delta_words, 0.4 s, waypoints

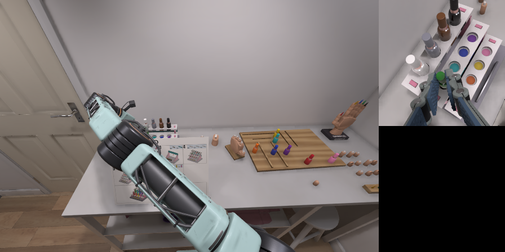R -252 548 623, 39 83 41, 73 -1 -68, 14. Base. Head -2 40. Camera 713, 0 65 76, 100 0 0

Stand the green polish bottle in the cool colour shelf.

R left 2 down 1 away 1 close 6 B500500500
